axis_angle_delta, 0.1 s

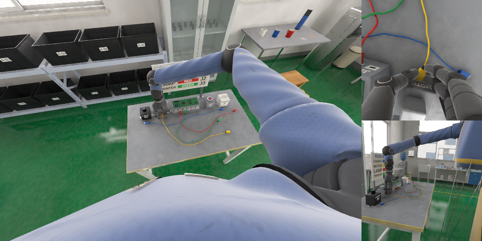R 705 95 60, 0 0 -100, -33 94 0, 10, tips 0 -18 176, 15 15 178, -15 15 178. Camera 127 -9 883, 53 -5 -85, -9 -100 0

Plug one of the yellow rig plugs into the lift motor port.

position: 0.0 0.0 0.0; rotation: 0.02 0.75 0.66 0.1; gripper: 0.9; thumb: 0.0 -0.1 0.0; index: 0.0 0.2 -0.1; middle: 0.0 0.2 -0.1
